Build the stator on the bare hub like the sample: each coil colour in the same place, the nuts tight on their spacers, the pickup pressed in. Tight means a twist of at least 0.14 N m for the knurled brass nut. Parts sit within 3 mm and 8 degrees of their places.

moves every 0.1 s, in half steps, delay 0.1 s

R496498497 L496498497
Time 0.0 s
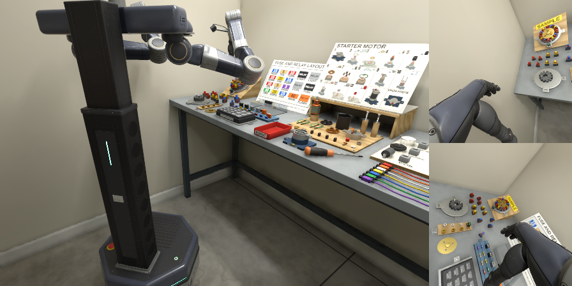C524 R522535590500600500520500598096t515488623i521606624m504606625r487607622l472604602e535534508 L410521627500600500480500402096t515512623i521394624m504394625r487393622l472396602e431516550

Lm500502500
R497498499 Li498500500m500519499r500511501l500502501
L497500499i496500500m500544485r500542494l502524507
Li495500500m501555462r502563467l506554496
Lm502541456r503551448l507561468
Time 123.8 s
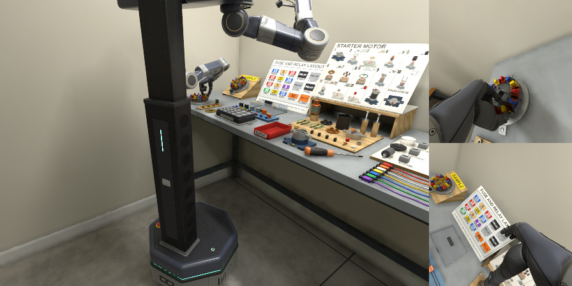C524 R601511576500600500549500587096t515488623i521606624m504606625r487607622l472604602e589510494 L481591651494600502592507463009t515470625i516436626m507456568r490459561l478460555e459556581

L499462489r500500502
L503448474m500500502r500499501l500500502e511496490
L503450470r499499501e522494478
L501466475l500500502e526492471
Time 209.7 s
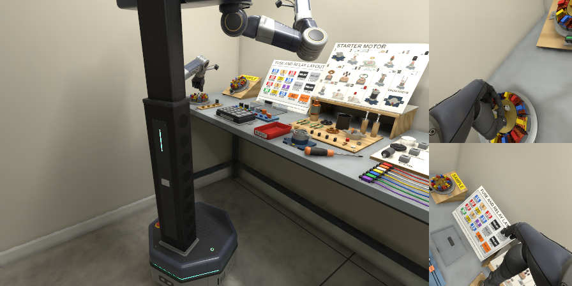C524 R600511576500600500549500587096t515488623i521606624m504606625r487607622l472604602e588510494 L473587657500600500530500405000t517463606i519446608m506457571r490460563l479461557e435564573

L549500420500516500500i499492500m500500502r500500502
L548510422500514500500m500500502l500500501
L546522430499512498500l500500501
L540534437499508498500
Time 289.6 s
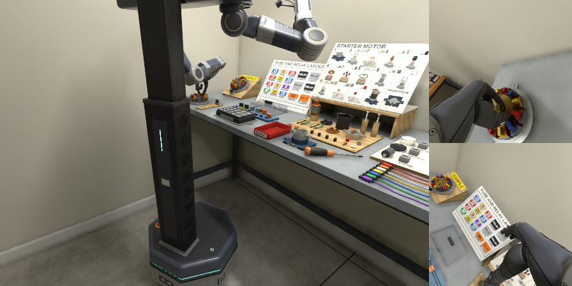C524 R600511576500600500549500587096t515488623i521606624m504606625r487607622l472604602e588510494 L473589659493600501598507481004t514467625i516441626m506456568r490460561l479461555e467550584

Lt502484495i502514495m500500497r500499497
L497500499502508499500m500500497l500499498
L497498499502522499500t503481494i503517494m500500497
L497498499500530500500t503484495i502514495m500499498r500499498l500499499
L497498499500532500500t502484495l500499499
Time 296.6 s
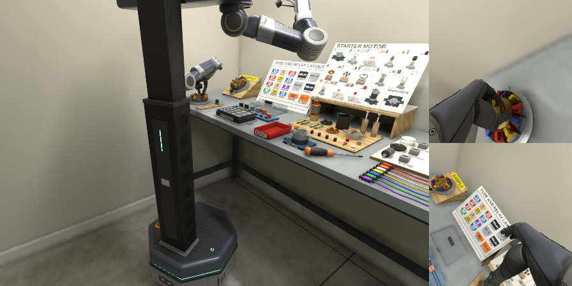C524 R600511576500600500549500587096t515488623i521606624m504606625r487607622l472604602e588510494 L473589659495600504581507441004t516467624i516441625m507455562r490457556l478458551e456558577

Lt499475490i504524489
Lt499474489i504525488
hold
L498502501500504500500
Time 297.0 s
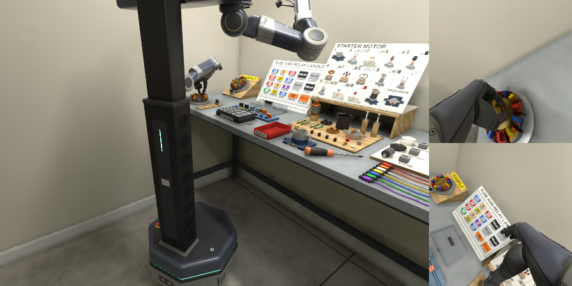C524 R600511576500600500549500587096t515488623i521606624m504606625r487607622l472604602e588510494 L473589659495600504578507437004t517466624i517441624m507455562r490457556l478458551e454559576

L496500502500516500500
L496500500500528500500
L496500500500532500500
L496500502502534499500t498474489
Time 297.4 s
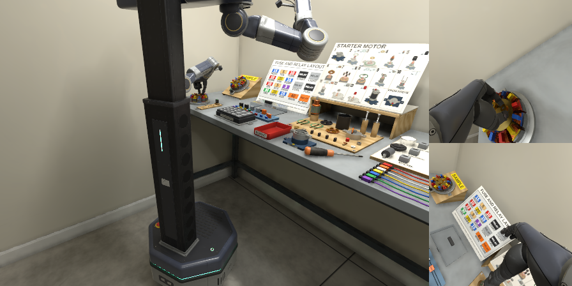C524 R600511576500600500549500587096t515488623i521606624m504606625r487607622l472604602e588510494 L473589659495600505568507427003t516466623i516441624m507455562r490457556l478458551e451560574

L499500503501536497500
L501500502501536497500
L503500501502536499500t507476490i504523489
L503500501502532499500
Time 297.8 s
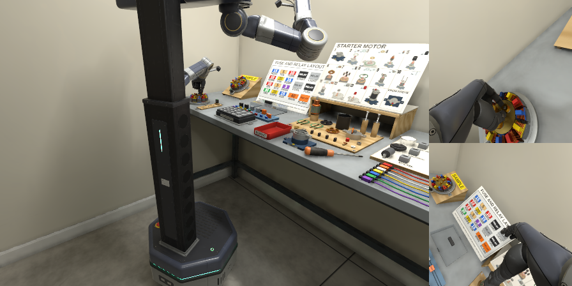C524 R600510576500600500549500587096t515488623i521606624m504606625r487607622l472604602e588510494 L472589659497600506547507412000t512464623i516443624m507455562r490457556l478458551e444563571

L504500503500520500500
hold
L506500504502504499500t501474489
hold
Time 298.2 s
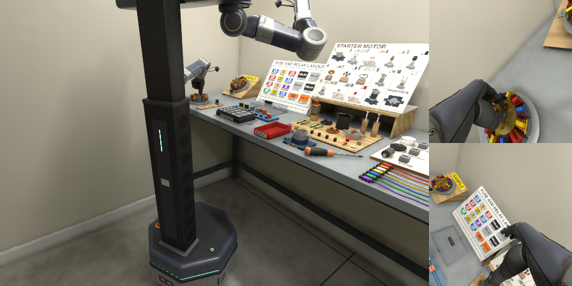C524 R600510576500600500549500587096t515488623i521606624m504606625r487607622l472604602e588510494 L471589659497600506537506407000t515465623i517443624m507455562r490457556l478458551e440563569

L500500500500500500500
hold
hold
hold
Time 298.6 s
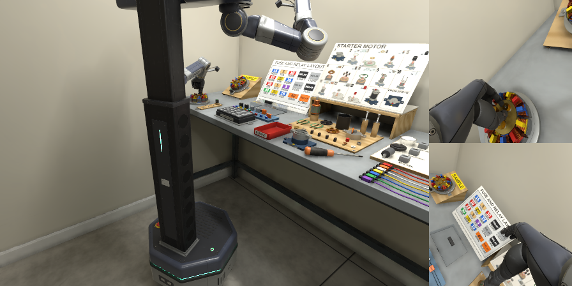C524 R600511576500600500549500587096t515488623i521606624m504606625r487607622l472604602e588510494 L471589658497600505538506407000t516464623i517443624m507455562r490457556l478458551e440563569

L497500499500500500500t499475489
hold
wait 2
L497500499500500500500
Lt497475489i503524489
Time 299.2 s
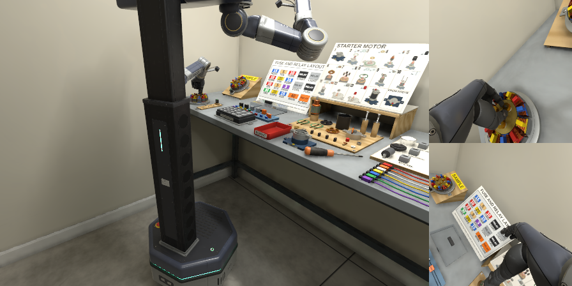C524 R600511576500600500549500587096t515488623i521606624m504606625r487607622l472604602e588510494 L471589658497600505538506408000t516464623i517444624m507455562r490457556l478458551e440564569

hold
hold
hold
L504500503504496498500t497486494i502513494
L512500505504488498500t499499500i500501500
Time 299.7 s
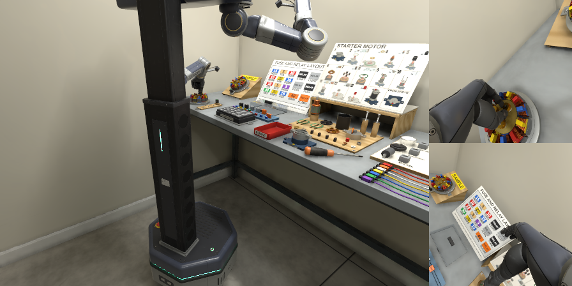C524 R600511576500600500549500587096t515488623i521606624m504606625r487607622l472604602e588510494 L471589658497600505539505408000t516463623i517444624m507455562r490457556l478458551e440563569

L512500505502482499500t501501500i500499500
L509500504502480499500t502502500i500498500
L508500503500480500500t504503500i500497500
L507498501500476500500t504503500i500497500
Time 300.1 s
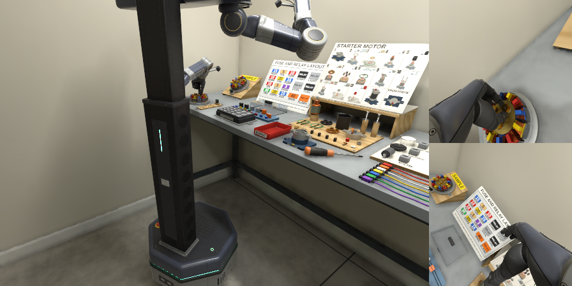C524 R600510576500600500549500587096t515488623i521606624m504606625r487607622l472604602e588510494 L472589659497600506550507414003t512466624i516442625m507455562r490457556l478458551e444563571

L503496501500464500500t504501499
L497496499500450500500i500499499
L495498498500442500500
L497498499500440500500t500500501
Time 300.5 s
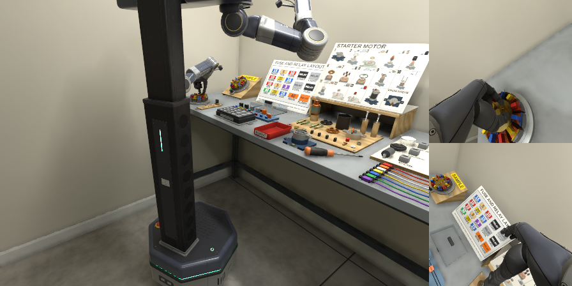C524 R601511576500600500549500587096t515488623i521606624m504606625r487607622l472604602e588510494 L474589659495600505572507431008t517469623i516438625m507455562r490457556l478458551e452560575

L498500501500440500500t498504501i499496501m499502511r500503510l501503509
L497502499500444500500t498499500i499500500l501503508
L497502499500458500500t498501501i499498501m499501510l500502507
L497500499500474500500t500497500i500502500m500499503l500500502
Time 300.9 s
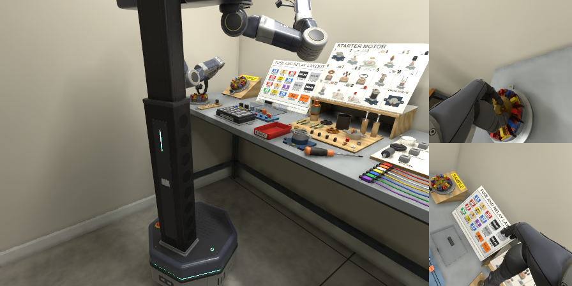C524 R600511576500600500549500587096t515488623i521606624m504606625r487607622l472604602e588510494 L473589659494600502595507469009t515471624i516436625m506457570r490460563l479461557e463553582

L497500499500488500500t501493499i501506499m500499498r500499498l500499498
Lm500500497r500500497l501500497
Lt501492498i501506498m500500497r500500497l501499497
Li500504499m500500497r500500497l501499498
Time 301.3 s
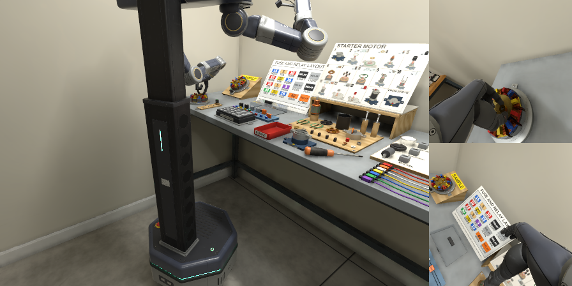C524 R600511576500600500549500587096t515488623i521606624m504606625r487607622l472604602e588510494 L473589659493600501598507481006t515468624i516439625m506456572r490460564l478460558e466551585

Li500504499m500500497r500500497l501499498
Lm500500497l500500498
Lt501492498i501505498m500500497r500499497l500500498
Lm500500497l500500498
Lt501489497i501508498m500500497r500499498l500499498
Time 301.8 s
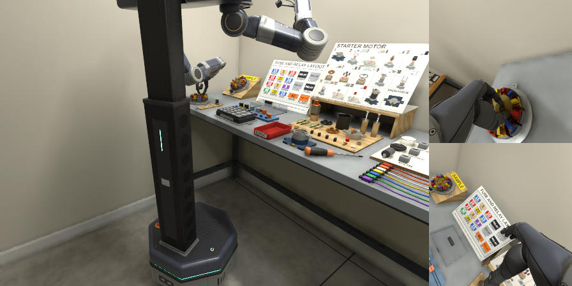C524 R600511576500600500549500587096t515488623i521606624m504606625r487607622l472604602e588510494 L473589659493600501598507481004t515467624i516440624m506456566r490459559l479460554e465551585

Lt502480493i502516494m500499498r500499499
L496498500500502500500t504473489i504523490r500499499
L495498498500514500500t504473489i504523490m500499499r500499499
L496498497500526500500t504472489i504523490r500499499l500500499
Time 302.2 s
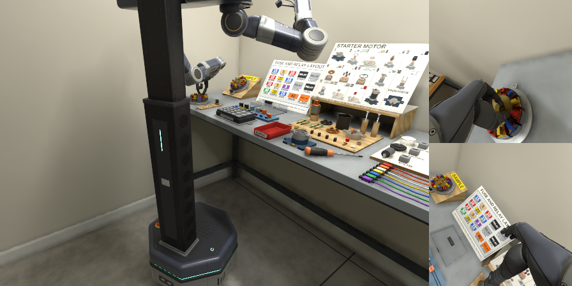C524 R600511576500600500549500587096t515488623i521606624m504606625r487607622l472604602e588510494 L473589659493600501597507479003t514466624i516441624m506455564r490458557l478459552e465551585

L496498497500530500500
L496498500500532500500t503473488i502523489r500499499
L496500500500532500500m500500499
L496500500502532499500
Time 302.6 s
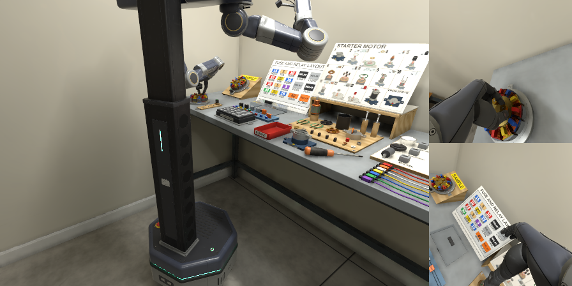C524 R600511576500600500549500587096t515488623i521606624m504606625r487607622l472604602e588510494 L473589659494600502590507457003t518466624i518441624m506455563r490457556l478459551e461555581

L496500500502534499500
L496498500500532500500
L496498500500520500500
Lt497474489i503524489l500499500
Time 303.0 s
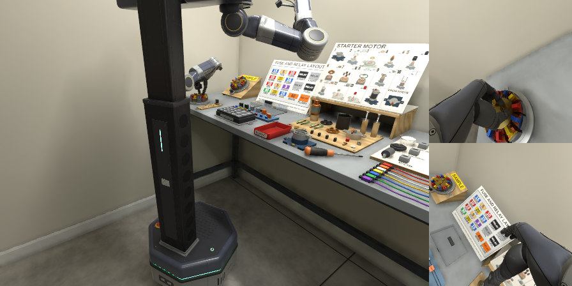C524 R600511576500600500549500587096t515488623i521606624m504606625r487607622l472604602e588510494 L473589659495600504578506438003t521465624i518441624m506455562r490457556l478459551e454558577

hold
hold
L496500500500512500500
L495500498500522500500t496474489
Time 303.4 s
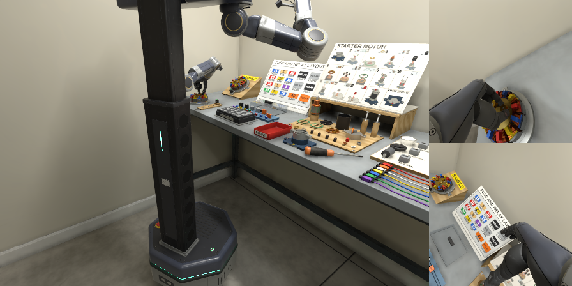C524 R601511576500600500549500587096t515488623i521606624m504606625r487607622l472604602e588510494 L473589659495600504577507436002t520465624i516441624m506455562r490457556l478458551e453559576

L492498497502526499500
L492498497502524499500
L495500498500516500500t493474489
hold
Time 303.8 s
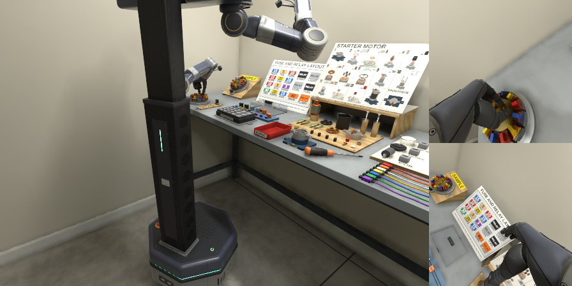C524 R600511576500600500549500587096t515488623i521606624m504606625r487607622l472604602e588510494 L473589659496600505565507424002t522465624i516441624m506455562r490457556l478458551e448561573

hold
L496500500500490500500t496481493i504519492
L496500502500480500500t497493498i501507498
L499500503500478500500t500501500i500499500
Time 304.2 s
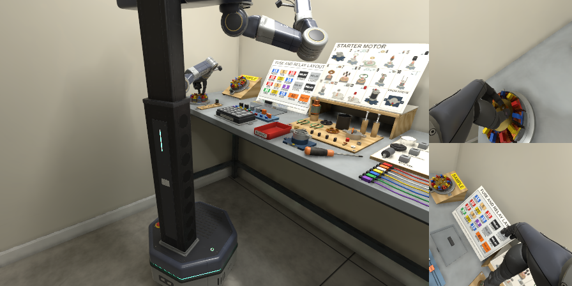C524 R600511576500600500549500587096t515488623i521606624m504606625r487607622l472604602e588510494 L473589659496600505568507427003t522465624i517441624m506455562r490457556l478458551e448561573

L499500503500480500500t500501500i499498500
L499500503500488500500t500502500i499497500
Li500498500
Lt500500499i500499500
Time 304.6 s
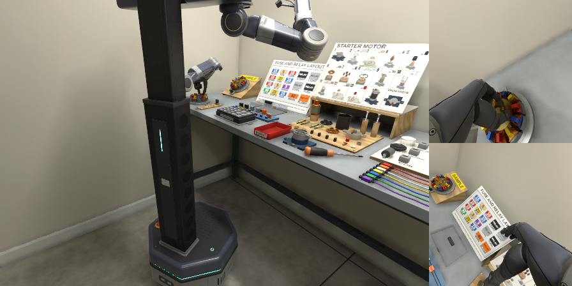C524 R600511576500600500549500587096t515488623i521606624m504606625r487607622l472604602e588510494 L473589659495600504576507436007t522468624i515438625m506455562r490457556l478458551e453559576

Li500501500
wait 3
L499498498
hold
Lt500501500m500500501
hold
hold
L497486499
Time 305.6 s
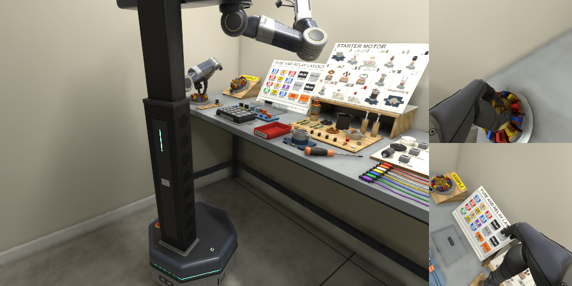C524 R600511576500600500549500587096t515488623i521606624m504606625r487607622l472604602e588510494 L473589659495600505576507435007t522469623i515438625m506455563r490457556l478458551e453559576

L496476500500502500500
L488478499500518500500t500501501r500500501l500500501
L479486497500536500500t497502501i500499500m500499504r500502503l501502503
L473494496500544500500t495502501i500498501m500501504r500503504l501503504
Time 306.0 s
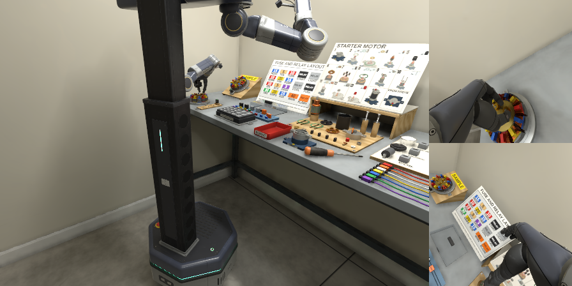C524 R601511576500600500549500587096t515488623i521606624m504606625r487607622l472604602e588510494 L473586659495600505572507431008t522470624i515438625m506455563r490457556l478458551e452560575

L470500495500546500500t495501500m500501508r500501504l500501504
L471502496500548500500t496501500r500501503l500500502
L474500497500544500500i500499500m500499504r500500502l500500502
L481500498500534500500m500500502r500500502
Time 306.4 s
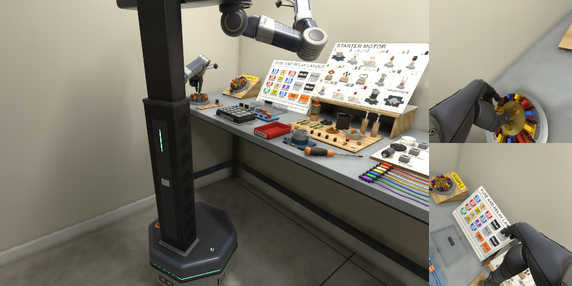C524 R600511576500600500549500587096t515488623i521606624m504606625r487607622l472604602e588510494 L467585658497600506544507410010t516471624i515436626m506456570r490459561l478460556e439564569

L486500498502522499500m500500502r500500502l500500502
L490500498502510499500r500500502
Lm500500502r500500502l501500502
Lr500500502
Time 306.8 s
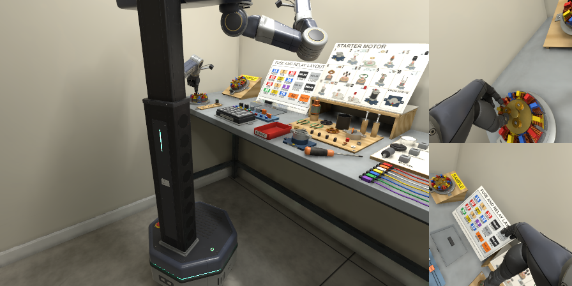C524 R600511576500600500549500587096t515488623i521606624m504606625r487607622l472604602e588510494 L464585658498600507527507404011t515472624i516435626m507456573r490459563l478460557e434565566

hold
L499502498i500501500l500501501
L497508499499502498500t500495499i500505499m500500499l500501500
L497516499t500498500i500502500m499500500
L497518499t500496499i500504499
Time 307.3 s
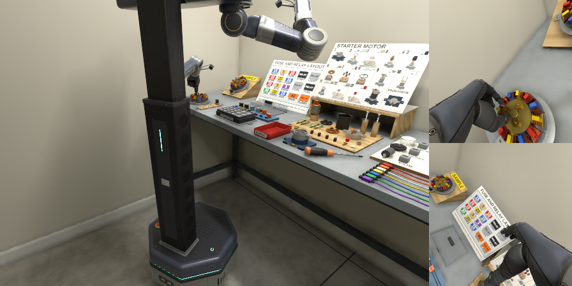C524 R600511576500600500549500587096t515488623i521606624m504606625r487607622l472604602e588510494 L464586658498600507526507404010t515471624i516436625m507456574r490460566l479461559e433565566

L497516499t500501500i500499500m500500501
L497510499l500500501
L497504499498500501500
hold
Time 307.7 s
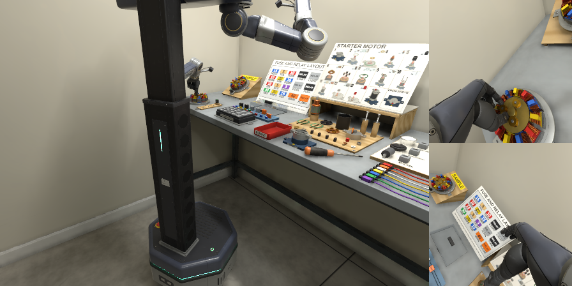C524 R600511576500600500549500587096t515488623i521606624m504606625r487607622l472604602e588510494 L464589658499600507526507404008t515469624i516437625m506456574r490460566l479461559e432565565

L497500499500500500500t499501501
hold
Lt500496500i500504500
Lt501494500
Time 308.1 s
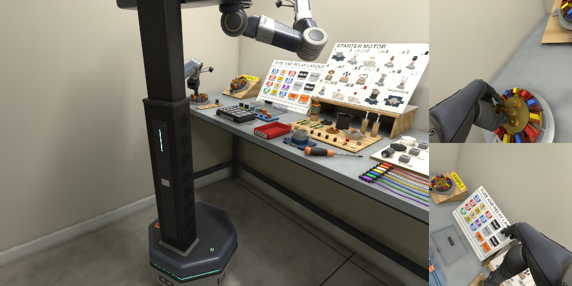C524 R600511576500600500549500587096t515488623i521606624m504606625r487607622l472604602e588510494 L464590658498600506525506404009t514470625i516437625m506456575r490460566l478461560e432565565

Li500504500
Lt501498499i500501499
Lt501494498i501506498m500500498r500500499l501500498
Lt501491497i501509497m500500497r500500497
Lm500500497l501500497
Lt501493498i501506498m500500497r500500497l501500497
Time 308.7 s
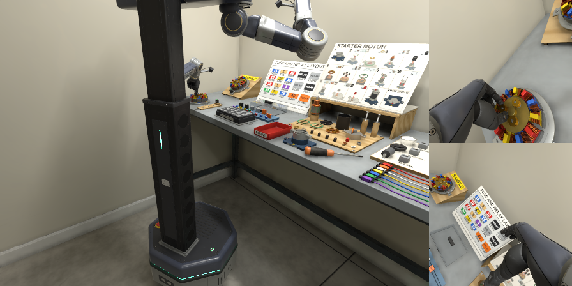C524 R600511576500600500549500587096t515488623i521606624m504606625r487607622l472604602e588510494 L464590658498600506525506404004t515467624i516440625m506456573r490460564l479461559e432565565

Lt500496499i500503499m500500497r500500497
Lm500500497l500500498
Lm500500497r499499498l500499499
Lt500498500i500502500m500500499r500499500
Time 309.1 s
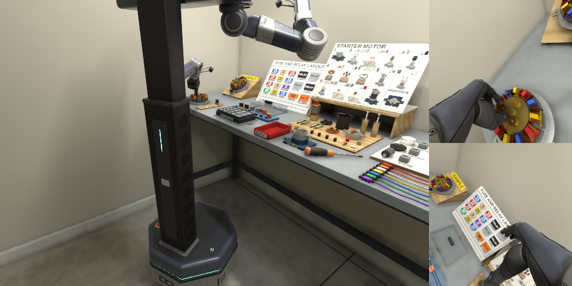C524 R600511576500600500549500587096t515488623i521606624m504606625r487607622l472604602e588510494 L464590658498600506525506404005t515467624i516439625m507456569r490460560l479461555e432565565

Lt501500500i500501500m500500502r500500501l500500501
Lt500501500i500499500m500500502
Lt500502500i500498500
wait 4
L497500499500504500500
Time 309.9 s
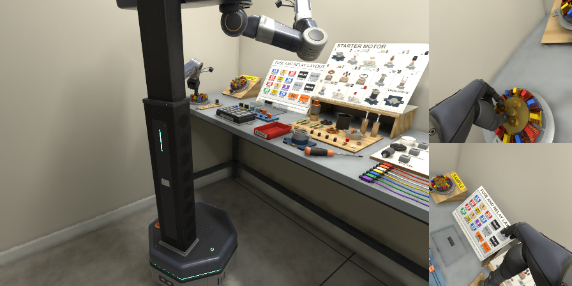C524 R600511576500600500549500587096t515488623i521606624m504606625r487607622l472604602e588510494 L464590658498600506525506404008t514470625i516437625m507456570r490460561l479461556e432565565

L497498499500512500500
L497498499500522500500
L498500501502534499500m500500501r500500501l501500501
L496500502501536497500t501501500i500499500m500500502r500500502l500500502
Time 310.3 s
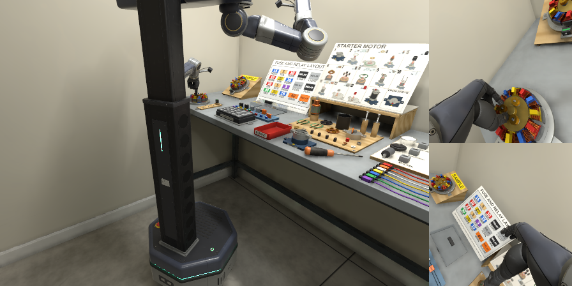C524 R600511576500600500549500587096t515488623i521606624m504606625r487607622l472604602e588510494 L465589658499600506513506401008t514470625i516437625m507456570r490460561l479461556e431565564

L496498500499528498500
L497498499500518500500t501500500i499500500m500500502r500500502l500500502
Lt500499500r500500502
Lt500494500i500505500m499501502r500500503l500500502
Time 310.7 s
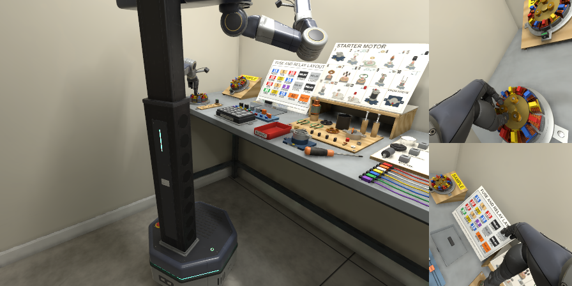C524 R600511576500600500549500587096t515488623i521606624m504606625r487607622l472604602e588510494 L464589658500600506494506400009t515470625i515437625m507456572r491460564l479461558e428565563

Ll500500501
Lt500499500i501506500
Lt500496499i500503499
Lt500491497i501507497m500500498r500500498l500500499
Lt501487496i502510496m501500497r500500497l501500497
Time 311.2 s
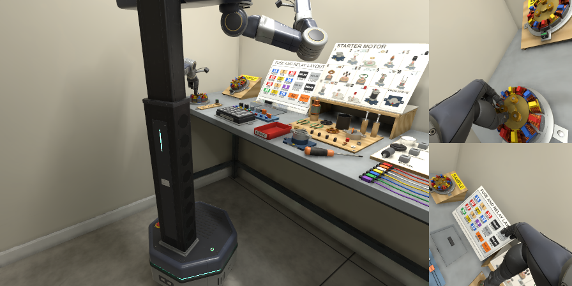C524 R600511576500600500549500587096t515488623i521606624m504606625r487607622l472604602e588510494 L464589658500600506494506400005t515469625i515440626m506457574r491460566l479461560e428565563

hold
Lm500500497r499500497l501499497
Lm500500497r499500497l501500497
Lm500500497l500500498
Lt502489497m500500497r500500497l500500498
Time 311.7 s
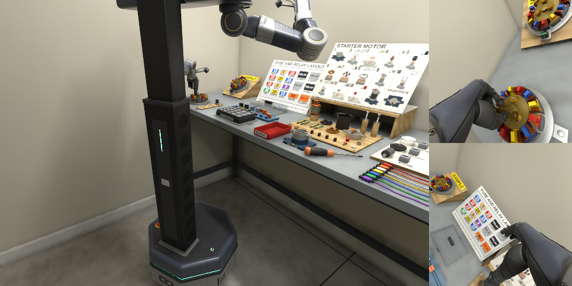C524 R600511576500600500549500587096t515488623i521606624m504606625r487607622l472604602e588510494 L464590658500600506494506400004t515467624i516440625m506457570r490460562l479460556e428565563

Lt502482494i502517494m500500497l500499498
Lt504472489i504526489m500500497r500499497
L497498499500508500500t504470487i505528487m500500497l500499498
L497498499500520500500r500499498
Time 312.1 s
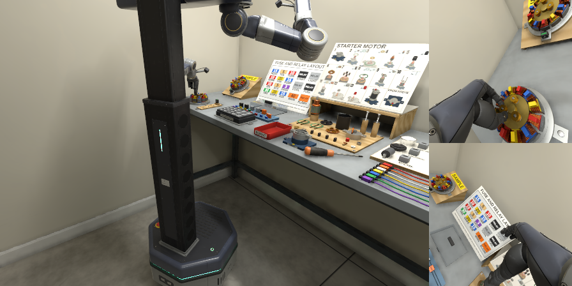C524 R600511576500600500549500587096t515488623i521606624m504606625r487607622l472604602e588510494 L464590658500600506494506400003t514467624i516441625m507456566r490460559l479460553e428565563

L497498499502528499500t505470487m500499498l500499499
L497498499501532497500r500499499l500499499
L498498501499532498500m500499499r500499499
L498498501500532500500
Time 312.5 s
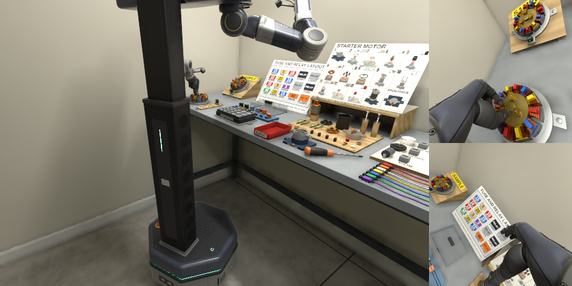C524 R600511576500600500549500587096t515488623i521606624m504606625r487607622l472604602e588510494 L464590658502600506472506404003t517466624i516441625m507456563r490458557l478458551e427565562

L500498500502532499500
L500498500502532499500r499499499
L500498500500524500500
Lt500471488
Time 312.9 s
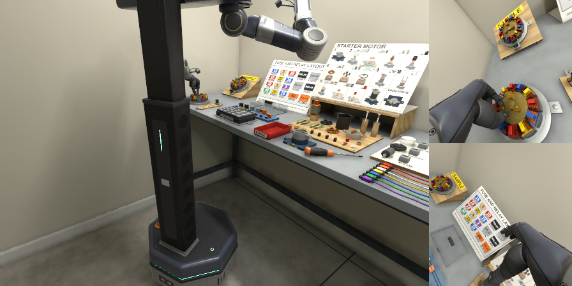C524 R600511576500600500549500587096t515488623i521606624m504606625r487607622l472604602e588510494 L464590659503600506450507413003t519466624i516441625m507455563r490458556l478458551e429565563

hold
hold
L499500498499514498500t498471487
L499500498499530498500
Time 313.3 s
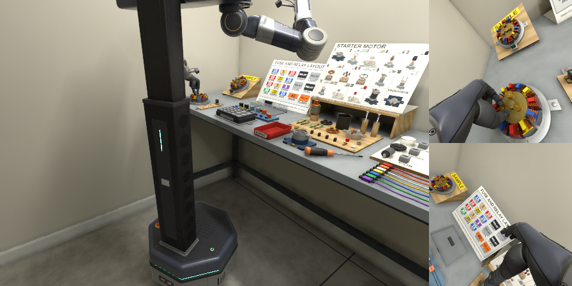C524 R600511576500600500549500587096t515488623i521606624m504606625r487607622l472604602e588510494 L464590659504600506447507415003t519466624i516441625m507455563r489457556l478458551e430565564

L500500500500534500500
L500500500500534500500
L498498501500534500500
L498498501500534500500i505528486e529494530
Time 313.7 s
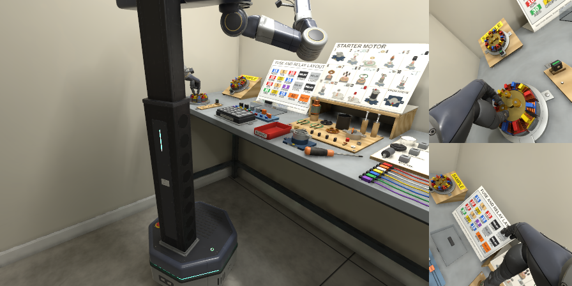C524 R600511576500600500549500587096t515488623i521606624m504606625r487607622l472604602e588510494 L464590659505600504427507432003t518466624i516441625m507455563r489457556l478458551e433565568

L498498501500534500500
L500498500500532500500
L500498500500520500500t497472487
hold
